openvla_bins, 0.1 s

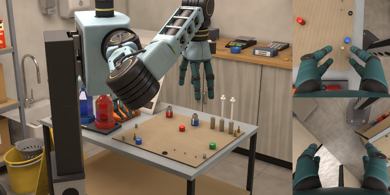R 136 -28 1144, 1 94 33, -25 -32 92, 112, tips 19 -66 131, 19 66 131, -19 66 131, -19 -66 131. L -80 75 1929, 44 90 0, -56 28 -78, 42, tips 18 29 131, 19 -29 131, -19 -29 131, -19 29 131. Base. Camera 839, -1 -94 -33

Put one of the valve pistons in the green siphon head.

128 128 128 128 128 128 255 128 128 128 128 128 128 128 128 128 128 128 128 133 134 126 127 121 124 96 128 128 128 128 128 128 128 128 128 128 128 128 128 128 128
